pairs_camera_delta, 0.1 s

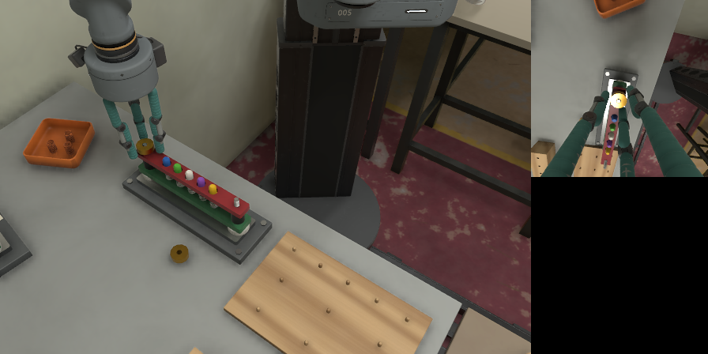R -217 -61 866, 1 64 77, -29 -73 62, 40. Base. Camera 737, 0 -64 -77

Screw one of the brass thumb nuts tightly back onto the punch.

position x=+0 y=+0 z=-1 rotation rx=+0.0 ry=-1.3 rz=-1.6 | base forward=+0 left=+0 turn_left=+0.0
